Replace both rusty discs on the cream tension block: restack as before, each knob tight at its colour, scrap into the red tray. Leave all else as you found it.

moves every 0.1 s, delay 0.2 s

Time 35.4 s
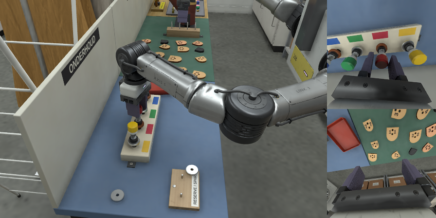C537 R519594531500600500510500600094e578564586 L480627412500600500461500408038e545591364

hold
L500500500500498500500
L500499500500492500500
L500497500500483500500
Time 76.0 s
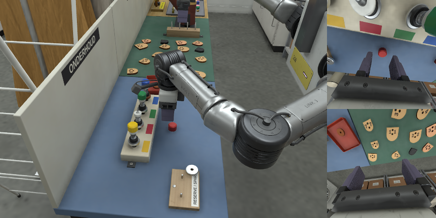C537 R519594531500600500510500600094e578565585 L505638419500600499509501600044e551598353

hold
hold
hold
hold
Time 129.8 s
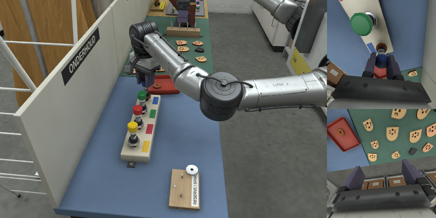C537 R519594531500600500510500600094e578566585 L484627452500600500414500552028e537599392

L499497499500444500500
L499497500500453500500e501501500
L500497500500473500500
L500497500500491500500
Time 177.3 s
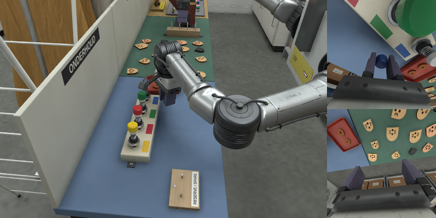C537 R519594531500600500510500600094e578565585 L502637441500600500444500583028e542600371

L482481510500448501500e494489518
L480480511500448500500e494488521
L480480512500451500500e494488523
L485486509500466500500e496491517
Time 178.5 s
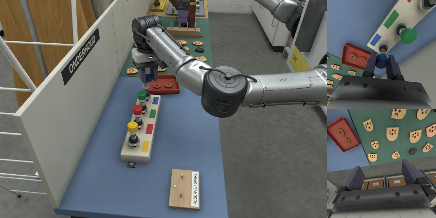C537 R519594531500600500510500600094e578565585 L486621450500600500409500459028e537592389

L496510499500492499500e502532515
L497513499
L498508499499498500500
hold
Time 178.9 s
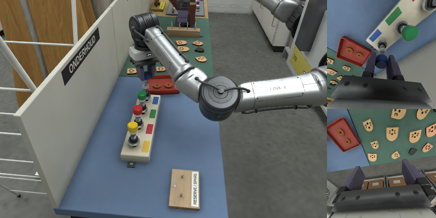C537 R519594531500600500510500600094e578565585 L484621452500600501414500450028e537604397

hold
hold
hold
hold
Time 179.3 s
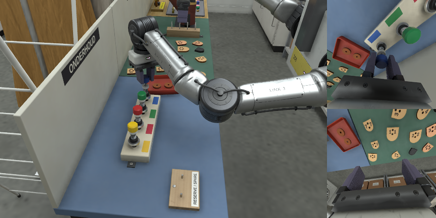C537 R519594531500600500510500600094e578565585 L483623452500600500415500448028e537605397

L500500500
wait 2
L500503500
L500505500
L500507499
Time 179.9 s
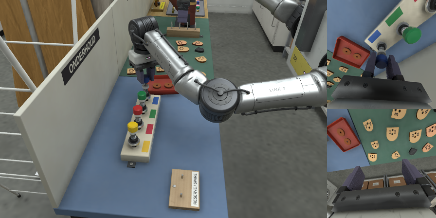C537 R519594531500600500510500600094e578565585 L484623452500600500414500448028e537606397

L500507499
L500508500
L500507500500504500500
L500504500500523500500e500497496
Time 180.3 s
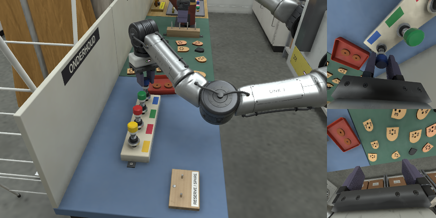C537 R519594531500600500510500600094e578565585 L484626451500600500414500448028e537607396

L500502500500544500500e498480489
L500503500500556500500e498477488
L500503500500558500500
L500503500500558500500
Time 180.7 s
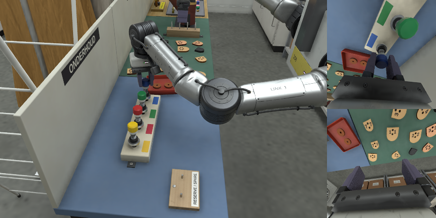C537 R519594531500600500510500600094e578565585 L484627452500600500401500487028e537604394

L500503500500558500500
L500503500500558500500e500495497
L500502500500559500500
L500502500500559500500
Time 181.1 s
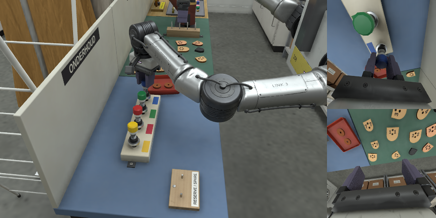C537 R519594531500600500510500600094e578565585 L484627452500600500424500565028e537600393

L500502500500559500500
L500502500500559500500
L500502500500558500500e500495498
L500502500500558500500
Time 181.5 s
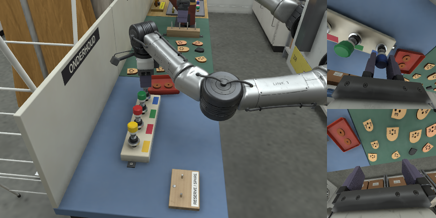C537 R519594531500600500510500600094e578565585 L484627452500600500497500600028e537598392

L500502500500558500500
L500502500500559500500
L500502500500559500500e500497499
L500502500500559500500
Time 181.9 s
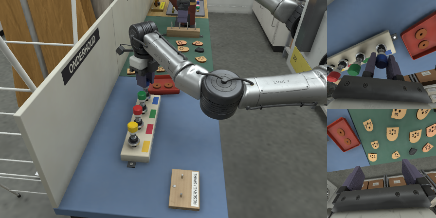C537 R519594531500600500510500600094e578565585 L484627452500600500579500562028e537596391

L500502500500559500500
L500502500500559500500e500496499
L500502500500559500500
L500502500500558500500
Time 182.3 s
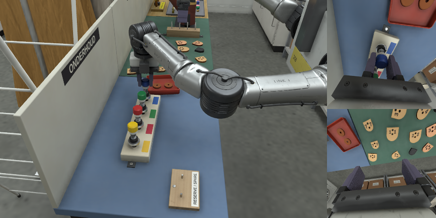C537 R519594531500600500510500600094e578565585 L484627452500600500600500493028e537595391

L500502500500558500500
L500502500500559500500
L500502500500559500500e500496499
L500502500500559500500
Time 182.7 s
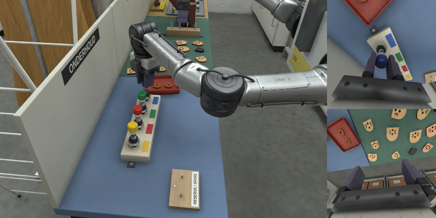C537 R519594531500600500510500600094e578565585 L484627452500600500562500421028e537594391

L500502500500558500500
L500502500500558500500
L500502500500554500500
L500502500500535500500
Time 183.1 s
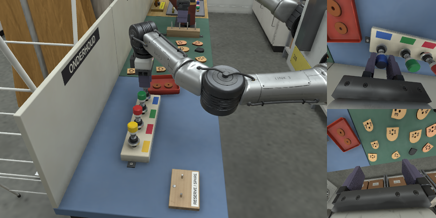C537 R519594531500600500510500600094e578564586 L484627452500600500483500402028e537593391

L500502500500514500500
hold
hold
L500502500500500500511
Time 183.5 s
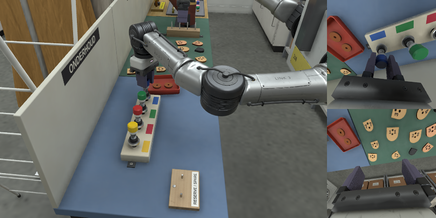C537 R519594531500600500510500600094e578564586 L484627452500600500444500417028e537593391

hold
hold
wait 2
L500499500
L500499500500496500500
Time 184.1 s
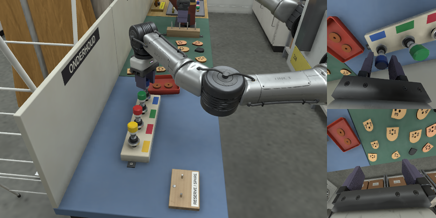C537 R519594531500600500510500600094e578564586 L484628452500600500444500417039e537593391

L500499500500476500500e501498498
L500500500500455500500
L500500500500444500500
L500500500500443500500
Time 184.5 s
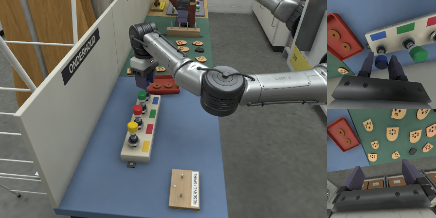C537 R519594531500600500510500600094e578565585 L484627452500600500455500411039e537593391

L500500500500442500500e500501500
L500500500500442500500
L500501500500442500500
L500501500500442500500e500502500
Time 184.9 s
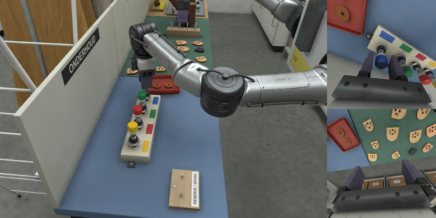C537 R519594531500600500510500600094e578565585 L484627452500600500534500406039e537594391

L501500500500443500500
L500499500500442500500
L500500500500442500500
L500501500500442500500e500501500
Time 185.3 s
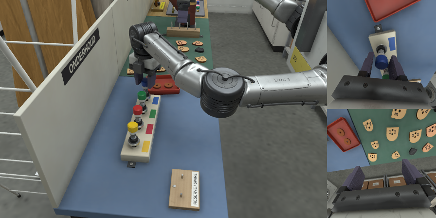C537 R519594531500600500510500600094e578565585 L484627452500600500593500462039e537595391

L500501500500442500500
L500499500500442500500
L500500500500442500500
L500500500500442500500e500503501
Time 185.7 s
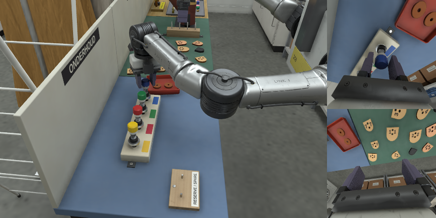C537 R519594531500600500510500600094e578565585 L484627452500600500590500544039e537596391

L500500500500442500500
L500500500500442500500
L500500500500442500500e500503501
L500500500500443500500
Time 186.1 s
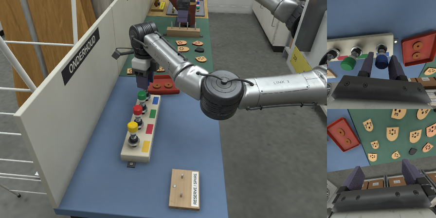C537 R519594531500600500510500600094e578565585 L484627451500600500528500596039e537597391

L500500500500442500500
L500500500500442500500e501503500
L500500500500442500500
L500500500500442500500e500497499
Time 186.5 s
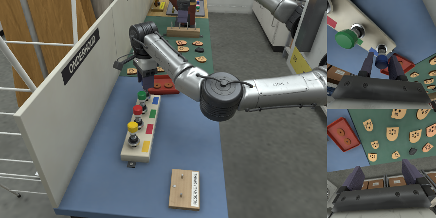C537 R519594531500600500510500600094e578565585 L484627452500600500448500585039e537599392

L500501500500442500500e500495498
L500500499500445500500
L500500500500460500500
L500500501500475500500
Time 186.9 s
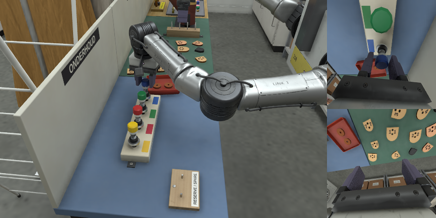C537 R519594531500600500510500600094e578564586 L484627452500600500402500518039e537598392

L500500501500483500500
L500500500500485500500
L500500499500485500500
L500500500500485500500
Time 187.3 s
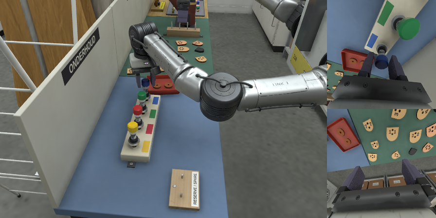C537 R519594531500600500510500600094e578564586 L484627452500600500404500471039e537599393

L500499501500486501500e501520509
L500500501500488501500e503533515
L501502500
L500501499500498499500
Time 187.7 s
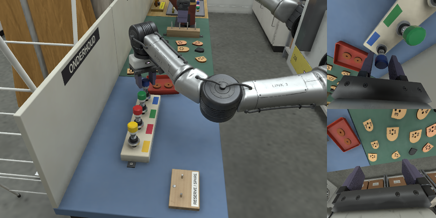C537 R519594531500600500510500600094e578564586 L483627452500600500411500453039e537603394

hold
hold
L500500501500500501461
L501500501
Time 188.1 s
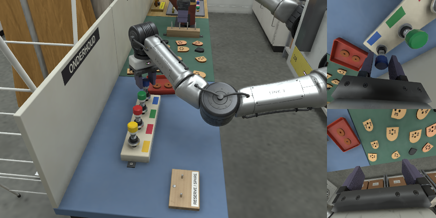C537 R519594531500600500510500600094e578565585 L483627451501600500415501448039e537608396

hold
hold
hold
hold
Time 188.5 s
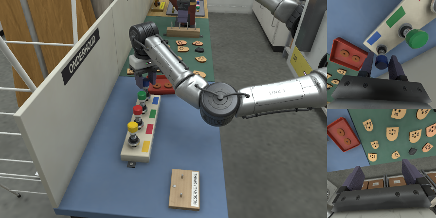C537 R519594531500600500510500600094e578565585 L484627452500600500415500448031e537608396

hold
hold
L500500500500511500500
L500500501500533500500e498488495
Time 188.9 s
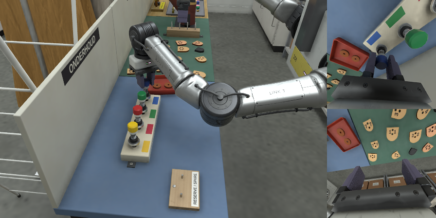C537 R519594531500600500510500600094e578565585 L484627452500600500415500448028e537608396

L500500501500550500500e497473488
L500500500500557500500e497470488
L500500500500558500500
L500500500500558500500
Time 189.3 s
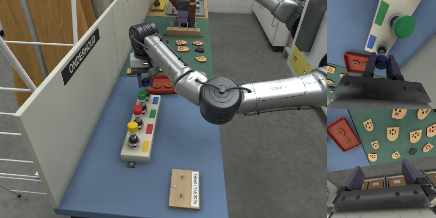C537 R519594531500600500510500600094e578565585 L484627451500600500400500496028e537603394

L501500500500558500500
L501500500500558500500e500495498
L501500500500558500500
L501500500500558500500
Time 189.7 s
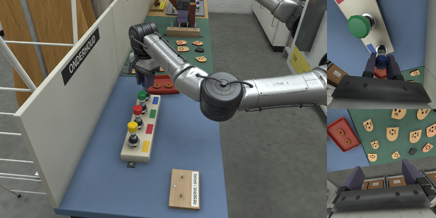C537 R519594531500600500510500600094e578565585 L483627452500600500430500571028e537599392

L501500500500558500500
L501500500500558500500e500496499
L501500500500558500500
L501500500500558500500
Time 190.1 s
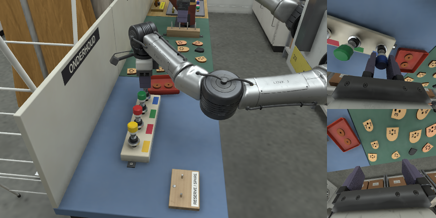C537 R519594531500600500510500600094e578565586 L483628452500600500506500600028e537597392

L501500500500558500500
L501500499500558500500e500496498
L501500499500558500500
L501500499500558500500
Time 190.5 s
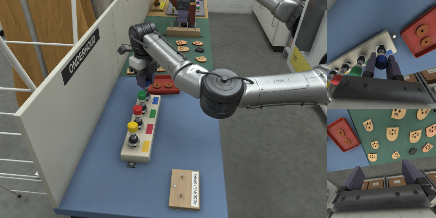C537 R519594531500600500510500600094e578565586 L483628452500600500584500554028e537595391

L501499499500558500500e501496497
L500499499500558500500
L500499499500558500500
L500499499500558500500
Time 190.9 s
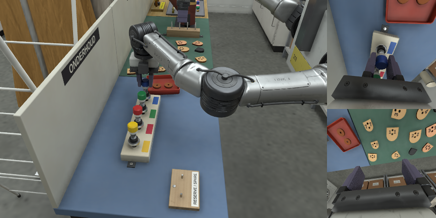C537 R519594531500600500510500600094e578564586 L484628452500600500596500473028e537594391

L500499499500558500500
L500499499500557500500e500495498
L500499499500557500500
L500499499500558500500
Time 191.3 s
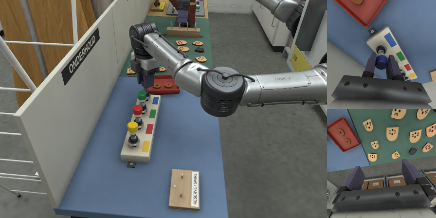C537 R519594531500600500510500600094e578565586 L484628452500600500545500411028e537593391

L500499500500559499500
L500499500500558499500
L500499500500547499500e500496500
L500499500500525499500
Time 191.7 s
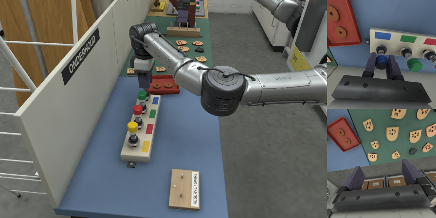C537 R519594531500600500510500600094e578565585 L484628452500600500464500407028e537593390

hold
L500499500500501499500
hold
L500499500500500499511
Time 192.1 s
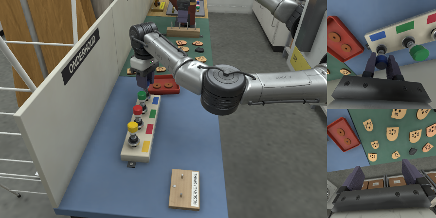C537 R519594531500600500510500600094e578565585 L484628452500600500444499417028e537592390

hold
hold
hold
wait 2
L500501500500490500500
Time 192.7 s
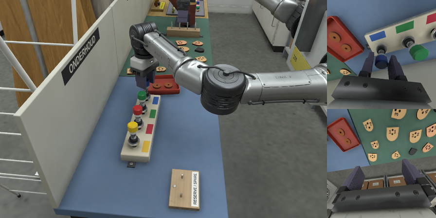C537 R519594531500600500510500600094e578565585 L484627452500600500444500417039e537592390

L500501500500468500500
L500500500500450500500
L500500500500443500500
L500500500500442500500e500501500
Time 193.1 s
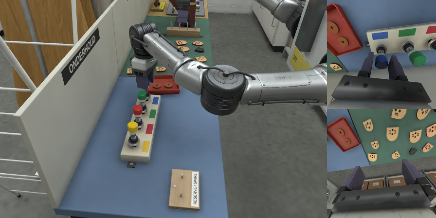C537 R519594531500600500510500600094e578565585 L484627452500600500471500404039e537592391

L500500500500442500500
L500499500500442500500
L500500500500442500500e500501500
L500500500500442500500
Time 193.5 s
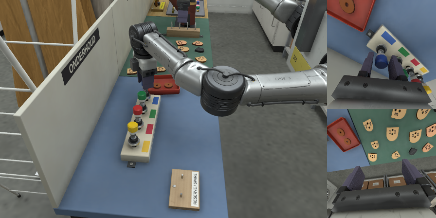C537 R519594531500600500510500600094e578565585 L484627451500600500551500414039e537593391

L500500500500443500500
L500501500500442500500e500502500
L500500500500442500500
L500500500500442500500
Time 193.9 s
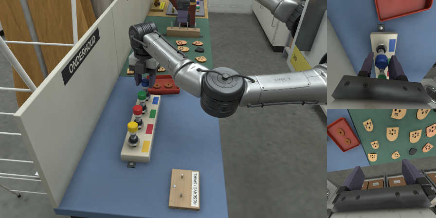C537 R519594531500600500510500600094e578564586 L484627452500600500598500480039e537594391

L500500500500442500500
L500500500500442500500e500501500
L500500500500443500500
L500500500500442500500
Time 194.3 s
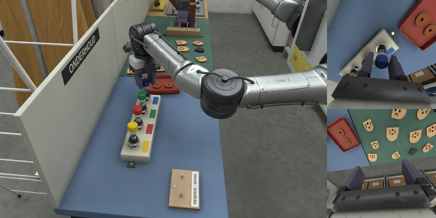C537 R519594531500600500510500600094e578564586 L484628452500600500573500568039e537595391

L500500501500442499500
L500500501500442500500e500501501
L500500500500442500500
L500500499500442500500
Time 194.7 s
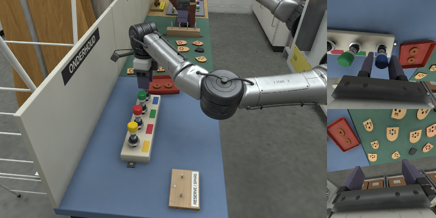C537 R519594531500600500510500600094e578564586 L484627452500600500510500600039e537597391

L500500499500442500500
L501500500500442500500e500502500
L500500501500443500500
L500500500500442500500
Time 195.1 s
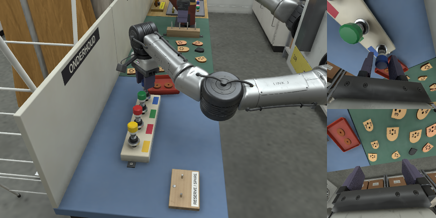C537 R519594531500600500510500600094e578564586 L484627451500600500432500574039e537598392

L500500500500442500500
L500500500500450500500
L500500500500466500500e500500500
L500500500500479500500
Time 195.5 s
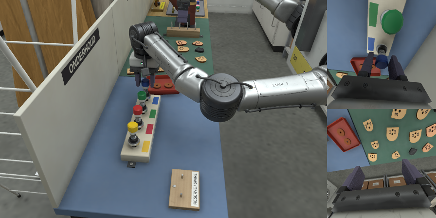C537 R519594531500600500510500600094e578564586 L484627452500600500400500500039e537600392

L500499499500485500500
L500500500500486500500
L500500500500486500500
L500500501500486500500
